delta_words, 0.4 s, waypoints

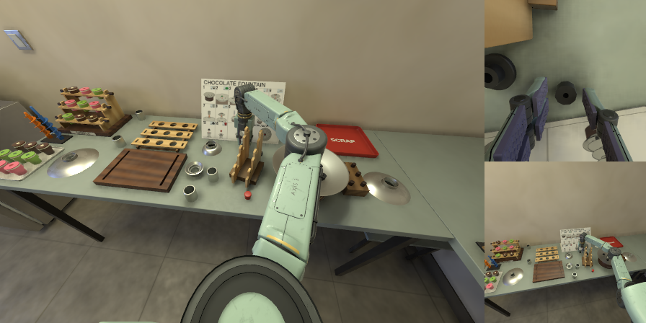R 10 514 647, -1 100 0, -95 -1 32, 40. Base. Camera 550, 0 71 70, 100 0 0

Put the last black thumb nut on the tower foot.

R down 6 close 25 B500500500
